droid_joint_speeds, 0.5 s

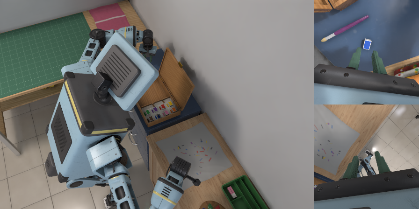R joints 133 100 -86 134 -79 104 -105, 303 -438 176, 1 0 -100, -64 -77 -1, 42. L joints 115 63 -88 87 88 -89 -104, 537 441 76, -1 1 -100, -78 62 1, 29. Torso joints 375. Base. Camera 31 -759 1445, 25 50 -83, 91 -42 1

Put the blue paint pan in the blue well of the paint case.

[0.00, 0.00, 0.00, 0.00, 0.00, 0.00, 0.00, 0.62, -0.11, -0.01, -0.02, -0.02, -0.04, 0.12, 0.00, 0.74, 0.000, 0.000, 0.000, 0.000]
